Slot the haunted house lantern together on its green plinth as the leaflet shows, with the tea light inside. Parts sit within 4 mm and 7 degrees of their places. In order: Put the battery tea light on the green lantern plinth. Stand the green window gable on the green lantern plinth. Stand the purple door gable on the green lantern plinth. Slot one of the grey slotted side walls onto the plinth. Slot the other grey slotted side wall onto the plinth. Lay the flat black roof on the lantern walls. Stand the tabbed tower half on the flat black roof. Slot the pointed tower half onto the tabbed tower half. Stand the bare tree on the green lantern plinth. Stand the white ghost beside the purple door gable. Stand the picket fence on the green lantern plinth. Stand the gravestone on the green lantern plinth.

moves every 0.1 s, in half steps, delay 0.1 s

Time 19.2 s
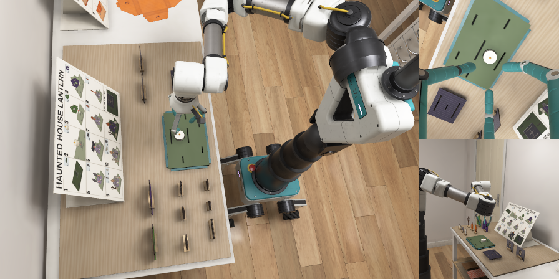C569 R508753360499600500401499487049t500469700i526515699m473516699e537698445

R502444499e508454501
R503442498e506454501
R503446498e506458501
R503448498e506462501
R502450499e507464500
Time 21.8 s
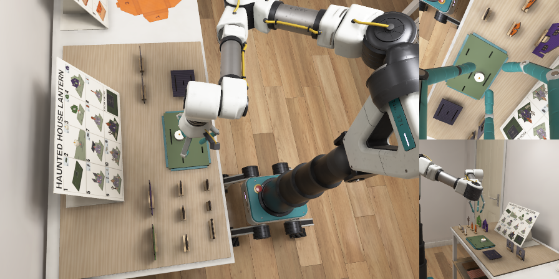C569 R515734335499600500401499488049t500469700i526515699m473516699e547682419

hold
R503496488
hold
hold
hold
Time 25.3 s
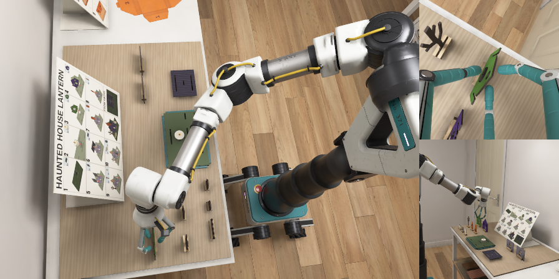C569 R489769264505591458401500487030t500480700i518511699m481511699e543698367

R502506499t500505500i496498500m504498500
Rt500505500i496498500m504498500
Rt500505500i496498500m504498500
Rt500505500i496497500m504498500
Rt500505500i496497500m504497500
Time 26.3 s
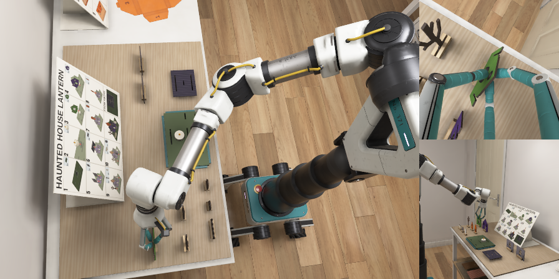C569 R489770264505591458401500487006t500492700i509506700m492505700e543699366

Rt500513495i485491494m512492494
Rt500515494i484489493m515489493
R502494499t500515494i488489494m513490494
R502474499t500515494m512489494
R507450502i489489494
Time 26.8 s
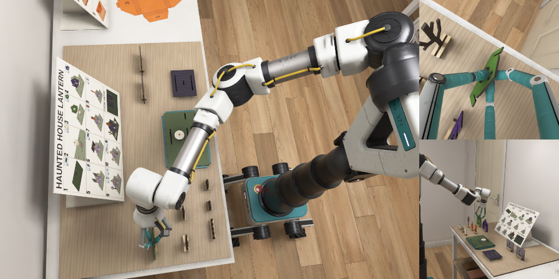C569 R489770264505591458401500487000t500494699i504505698m495505698e543699366

R525434521e488484544
R544436547
R551458589
R542480625i490488494m511488494
R529498650
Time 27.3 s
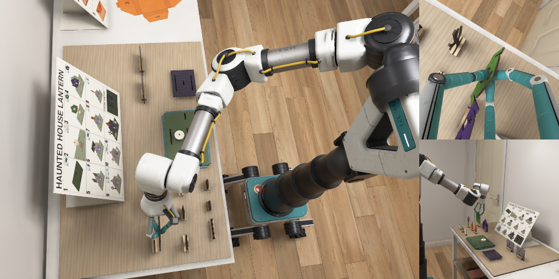C569 R495759274504591458401499488000t500494699i504504698m495504698e542698378

R517502659
R511504661e541488634
R509504660e544480627
R507504658i491487494m510488494e547472622
R507504658
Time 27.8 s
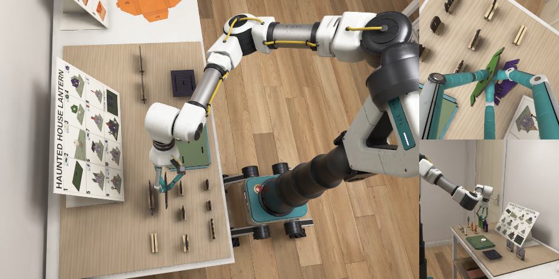C569 R498760308505591458401499488000t500494699i504504698m495504698e551698408

R507504658
R509506657
R507506648
R505506635i492487495m509488495
R505508615
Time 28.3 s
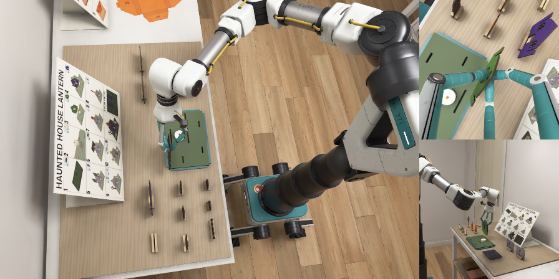C569 R499762341505590458401499488000t500493699i504504698m495504698e563691431

R504512594502500499500
R504516566
R504518542
R503514520
Ri493487495m508488495
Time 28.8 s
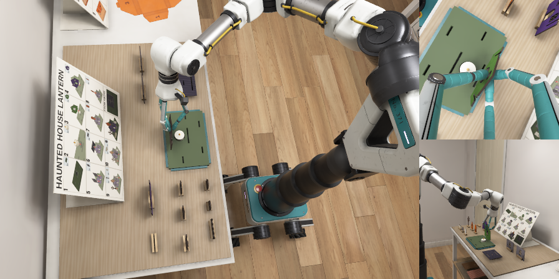C569 R499765358505591458401500487000t500493699i505503698m495503698e571687440

hold
Ri486491494m514491494
hold
hold
hold
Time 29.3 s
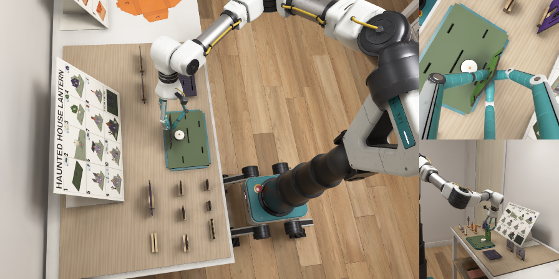C569 R499766359505591458401500488000t500493699i504504698m495504698e571687440

R503496498
hold
R503496498
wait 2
R502498499500498497500t500514495i487489493
R500502497500494493500
R500502497500492493500
hold
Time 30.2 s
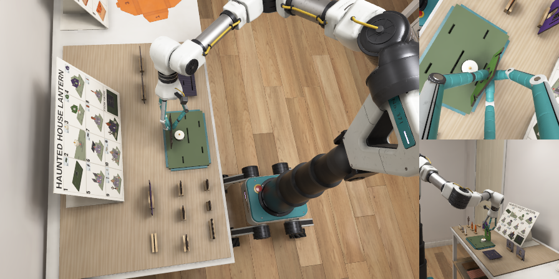C569 R499766359507591458401502487000t500493699i504504698m496504698e570687440

R503500498
R503504498
R503508498
R503510498
R502510499
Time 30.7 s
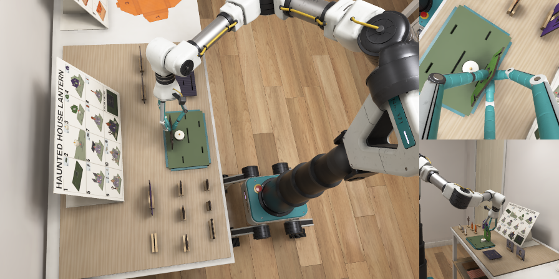C569 R499767359510590458401504484000t500493699i504504698m496504698e569688438

R502510499i487489493m513489493
R503512498
R503508498
R503504498
Ri487491494m513491494
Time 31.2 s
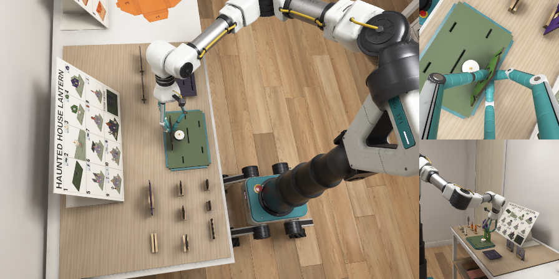C569 R499770359510590458401504484000t500493699i504504698m496504698e569689438

hold
hold
Rt500496499i507502501m493503501
Rt500497499
Rt500497499i507502501
Rt500496500i506502501m496501501
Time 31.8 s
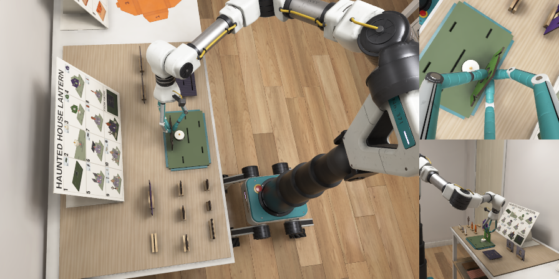C569 R499770359510590458401504484007t500490699i508505699m492506698e569689438

Rt500498501i502501501m499500501
Rt500500501
Ri499500500
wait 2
R502484499
R500472497
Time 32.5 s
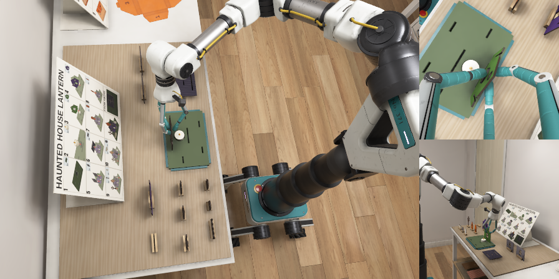C569 R499770359510590458401504484013t500489699i512507700m488507700e569689438

R500456497
R503450498
R502446499e497474512
R503446500
R502460499
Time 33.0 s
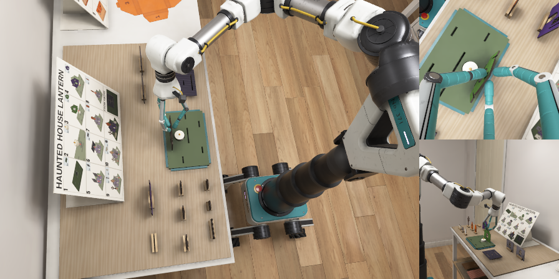C569 R499762359510590458401503484013t500489699i512507700m489507700e569686439

hold
hold
hold
hold
hold
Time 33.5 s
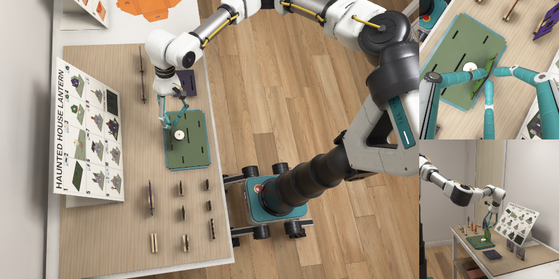C569 R499758359510590458401504484013t500489699i512507700m489507700e568684440

hold
hold
R498482477t500497500m499500500
R491470454t500491500i505503500m495503500
R483466416t500487500i510506500m490506500
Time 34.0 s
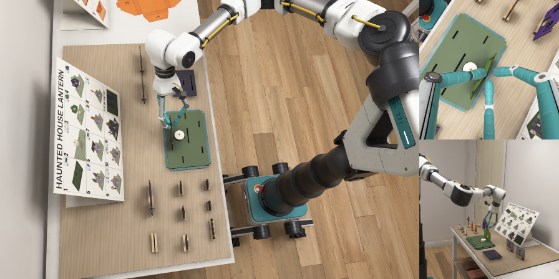C569 R499757358510590458401504484013t500488699i512507700m488507700e568684440

R475476389501502502500t500485500i513507500m487508500
R470488365
R468496355500504503500
R467502350
R467506353499504506500
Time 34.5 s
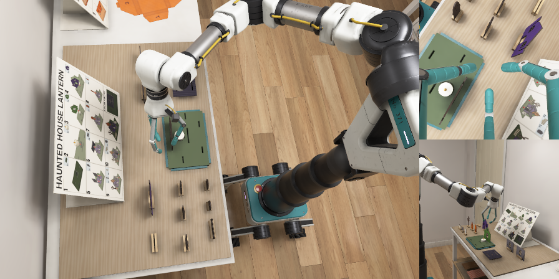C569 R494753336509590458401503485047t500470699i526514700m474515700e557689426

R469508364e448516402
R474510377
R477510398501502504500
R483514416
R489518441
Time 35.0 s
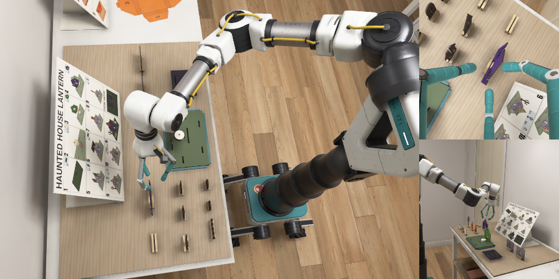C569 R487755308507591458401501486047t500470699i526515700m474515700e546693404

R494520462
R499514481
hold
hold
hold
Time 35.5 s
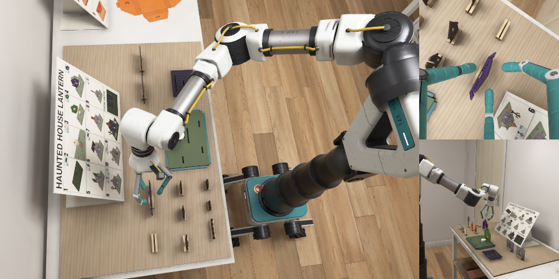C569 R485759300506591458401500487047t500470699i526515700m474515700e544694397

R502518499t500503500i497499500m503498500
R502536499500502500500t500505500i495498500m505497500
R502550499i495497500
R502548499t500505500i495497500m505497500
R503540500t500505500i495497500m505497500
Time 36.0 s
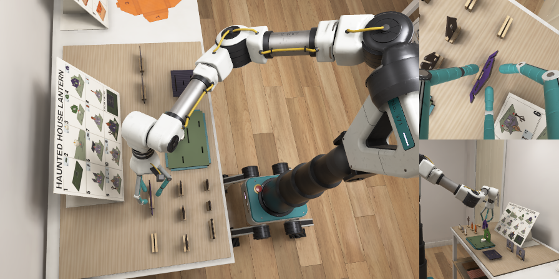C569 R484765300506591458401501488037t500475699i521512700m479512700e545696396

R502530499t500505500i495497500m505497500
R502516499t500505500i495497500m505497500
Rt500505500i495497500m505497500
Rt500505500i495497500m505497500
Rt500505500i495497500m505497500
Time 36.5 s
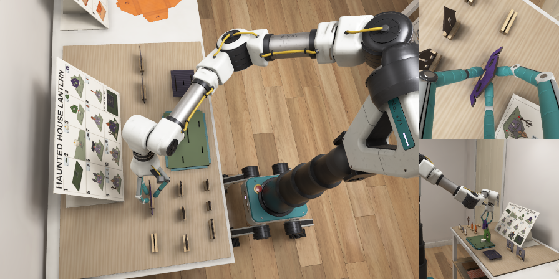C569 R484770300506591458401500488019t500484699i513508700m487508700e546699395

Rt500505500i495497500m505497500
Rt500505500i495497500m505497500
Rt500505500i495497500m505497500
Rt500505500i495497500m505497500
Rt500502499i497498498m503498498
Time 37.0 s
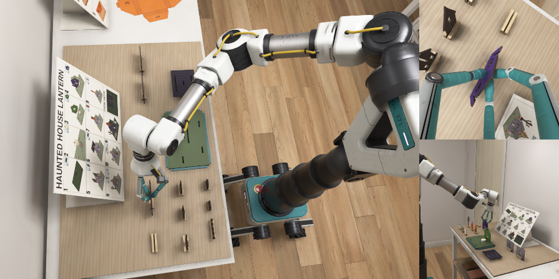C569 R484770300505591458401500488003t500490700i506504700m494504700e546699395

Rt500507497i491494495m509494495
Rt500512495i485491492m515490492
Rt500513495i484490492m517490492
Rt500513495i484490492
R503494498
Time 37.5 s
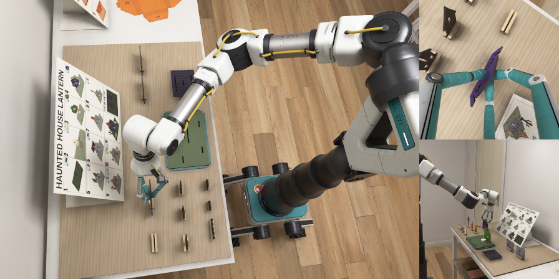C569 R484770300505591458401500488000t500492699i504503699m496503699e546699395

R503474498
R502448499
R501410502
R506386508e484456529
R521382539e497454560
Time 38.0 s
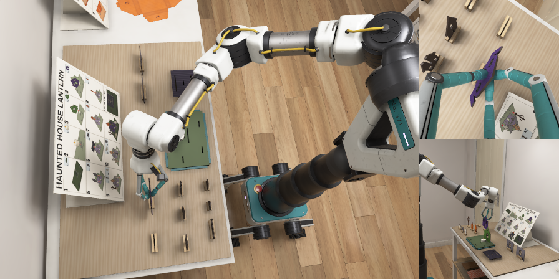C569 R484761300505591458401500488000t500492699i504503699m496503699e545697396

R540396575e515458591
R558422609
R568442626
R571458634
R574468637
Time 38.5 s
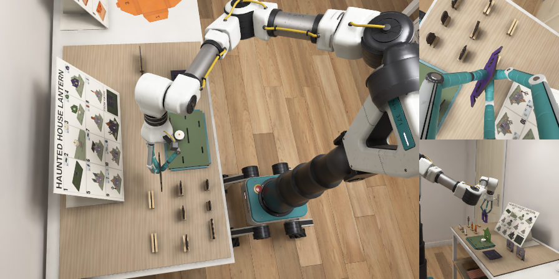C569 R494743319504591458401499488000t500492699i504503699m496503699e549689415

R574482637
R574496634
R570524629
R565548619
R553576595
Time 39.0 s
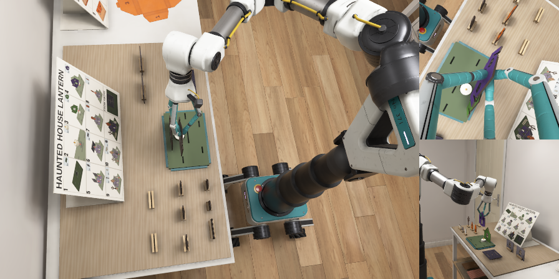C569 R509742348505591458401500488000t500492699i504503699m496503699e568682441

R538590569
R524594539
R514586522e519510506
R509570508
R504550502
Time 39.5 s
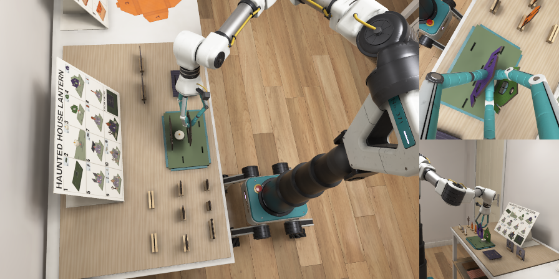C569 R515761360506591458401500488000t500492699i504503699m496503699e580681450

R504530499
hold
hold
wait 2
R500498497503500500500
R500500497
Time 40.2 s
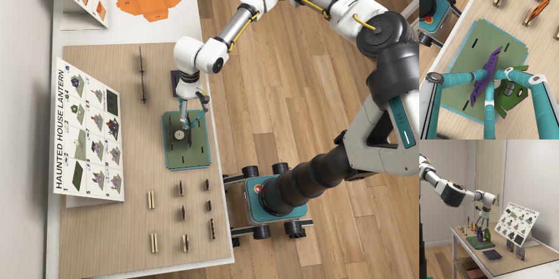C569 R515766361505591458401500488000t500492699i504503699m496503699e581682449

R500504497503502498500
R502508499502502499500
R502510499
R503510498
R503510498
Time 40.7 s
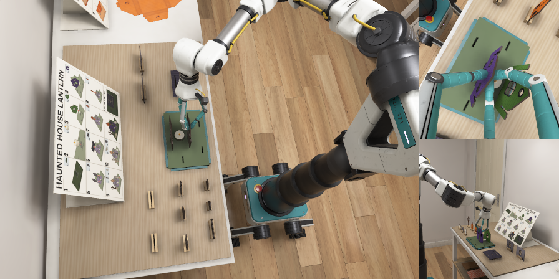C569 R515768361506591459401501488000t500492699i504503699m496503699e580683448

R502512496
R502510499
R502506499
hold
hold
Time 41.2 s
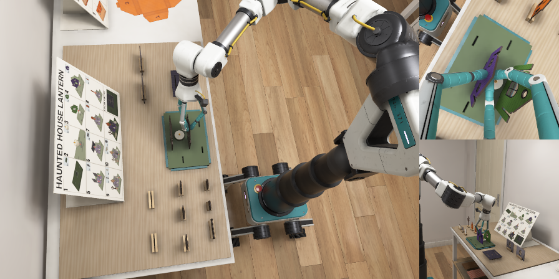C569 R515770361506591459401501488000t500492699i504503699m496503699e580684448

Rt500495502i505503501m495502501
Rt500492502m495502500
Rt500491502i505503500m495502500
Rt500496501i504502501m495503501
Rt500503499i503501500
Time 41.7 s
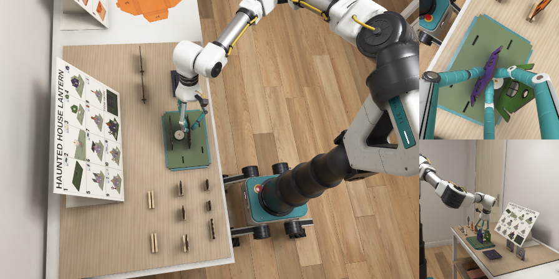C569 R515770361506591459401501489012t500483701i509506699m491505699e580684448

Rt500505499
Rt500504499m499500500
Rt500502500
hold
Rt500501500
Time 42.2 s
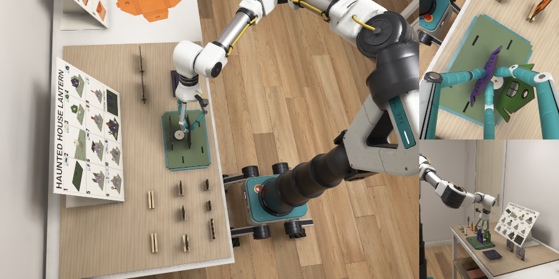C569 R515770361506591459401501488013t500489700i512506699m488507700e580684448

hold
hold
hold
R502484496
R500472497
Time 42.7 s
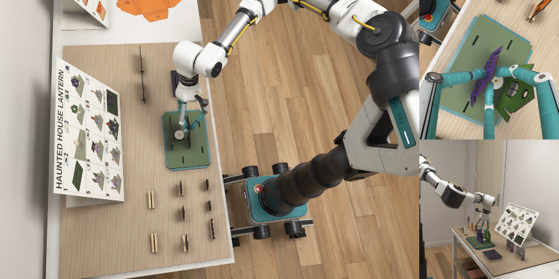C569 R515770361506591459401501488012t500489700i512506699m488507700e580684448

R500456497
R502450499
R502446499
R503448498
R503462498
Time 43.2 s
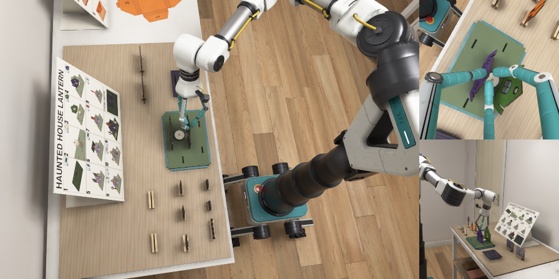C569 R515761361505591459401501489012t500489700i512506699m488507700e580681449

R503478498
hold
R502496499
hold
hold
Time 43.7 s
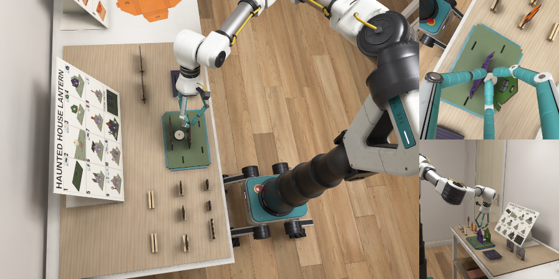C569 R515758361506591459401501489012t500489700i512506699m488507700e580680450

R500498500502502499500t500499500i499500500m501499500
R488496521504514495500t500493500i504502500m496502500
R473496545506530488500t500488500i509505500m491505500
R460496564509548481500t500484500i513508500m487508500
R455498570512562476500t500488500i510506500m489506500
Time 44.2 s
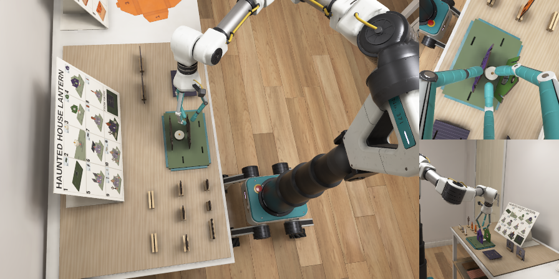C569 R512758365505592461400505499028t500479700i518510699m483510700e580679450

R457500569514570475500
R460500564515572474500i502501500
R464500559515572477500
R466500555515574477500
R466500552513574478500
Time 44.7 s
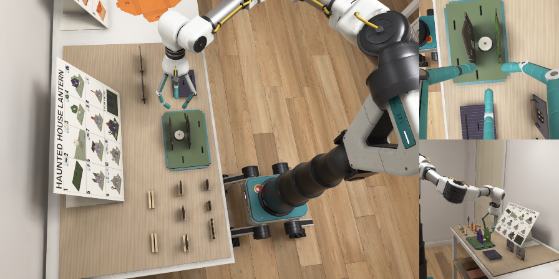C569 R502758380505594467415521548047t500470700i525515699m474514700e578678450

R468500551515574479500
R468500548515574479500e485496493
R470500547514574482500
R470502547514576482500
R470500547514576485500
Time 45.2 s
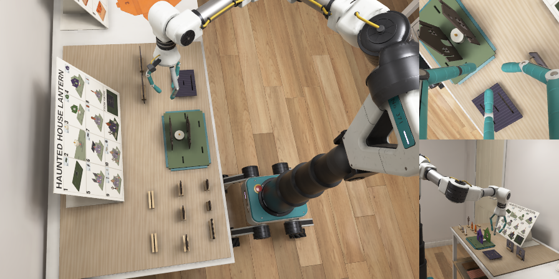C569 R495759392504597475457524587047t500470700i525515699m474515700e576678448

R472502546514576485500
R472500546515576487500
R472500546513576488500
R470500547512576489500
R471502549513576491500
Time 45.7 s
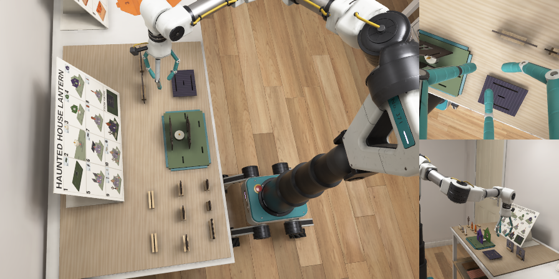C569 R488760403503598482514517598047t500470700i525515699m474515700e573679446

R471502549513576491500
R470502550514576492500
R468502551512578493500e478502484
R466504552512578496500
R465502550512574496500e478512477
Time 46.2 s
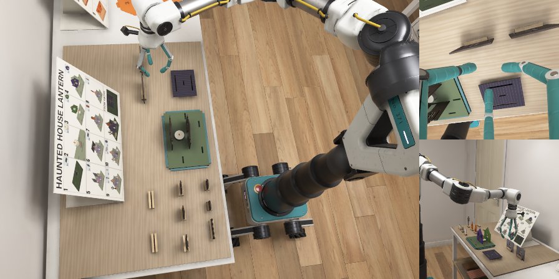C569 R481761414502599490565507575047t500470700i525515699m474515700e570680443

R468500541510558497500e484554457
R477500532507544500500e489588441
R488504524504532499500e494594435
R493504525504528499500e493580436
R493502525506526498500e484560437
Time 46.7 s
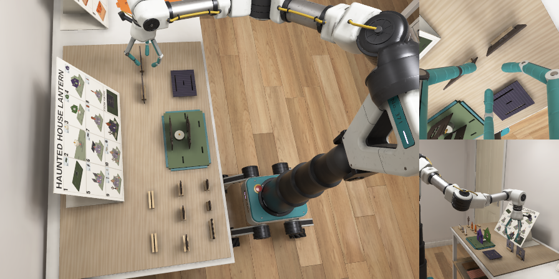C569 R475762423500600494589502546047t500470700i525515699m474514700e567691435

R489504526507528500500e477552432
R477506537507536500500e461542417
R472510546507544500500e448530406
R475518543507540500500e450514422
R483522530507526500500e463500450
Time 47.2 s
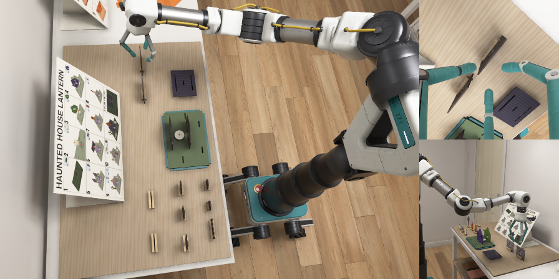C569 R470764431500600497598501521047t500470700i525515699m474514700e562702420

R493514515506512501500e481496477
R498504507
hold
hold
hold
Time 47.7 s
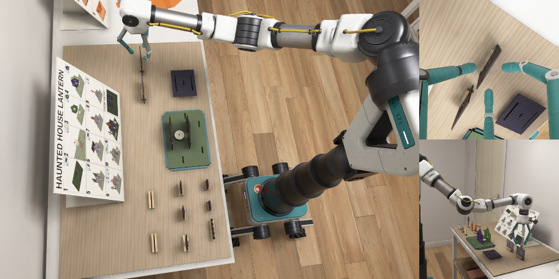C569 R468767434500600500599500513047t500470700i525515699m474514700e558703413

R503514498t500504500i498499500m503499500
R505530496500502500500t500506500i496498500m505498500
R505540496t500506500m505498500
R502532496t500506500i496498500m505497500
R503520498t500506500i496498500m505497500
Rt500506500i496498500m505497500
